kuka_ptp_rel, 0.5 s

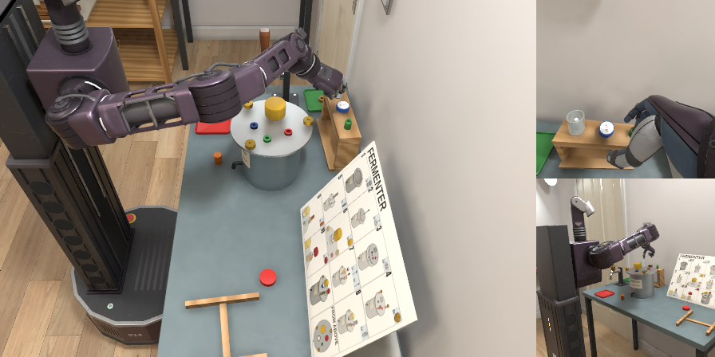R joints 107 10 -109 75 -108 54 -78, 636 77 985, 12 41 -91, 96 -29 -1, 33, tips 13 8 104, 13 70 105, 5 37 62, -8 34 55, -18 33 50. Torso joints 586. Base. Camera 453 -858 1722, 2 65 -76, 100 -2 1

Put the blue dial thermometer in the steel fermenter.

PTP_REL {A1 -6.01, A2 -5.34, A3 -1.40, A4 -9.06, A5 -9.53, A6 -2.48, A7 16.12}
GRIP(32.5)
